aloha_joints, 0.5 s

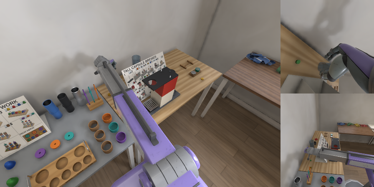R joints 4 87 235 -37 -56 11, 847 -167 198, -13 -50 -86, 97 -24 -1, 46, tips 15 17 122, 24 78 123, 6 77 123, -9 31 78, -18 32 70. Torso joints 717. Base. Camera 22 128 894, 55 -36 -75, -55 -84 0
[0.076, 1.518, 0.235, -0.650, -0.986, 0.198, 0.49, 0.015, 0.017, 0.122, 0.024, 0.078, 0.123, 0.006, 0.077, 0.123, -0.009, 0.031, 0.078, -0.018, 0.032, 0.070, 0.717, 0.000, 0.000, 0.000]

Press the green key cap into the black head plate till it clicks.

[0.112, 1.463, 0.256, -0.568, -1.015, 0.522, 0.49, 0.015, 0.017, 0.122, 0.023, 0.078, 0.123, 0.006, 0.078, 0.123, -0.009, 0.032, 0.078, -0.018, 0.032, 0.071, 0.717, 0.000, 0.000, 0.000]
